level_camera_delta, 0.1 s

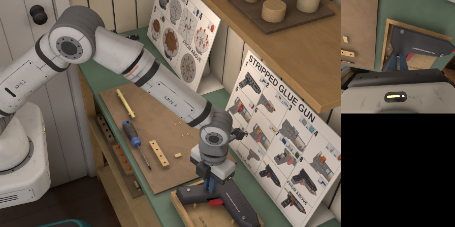R 105 960 719, 0 100 0, 70 0 -71, 8. Base. Camera 1035, 0 69 72, 100 0 0

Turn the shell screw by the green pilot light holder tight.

R499499501500560500493
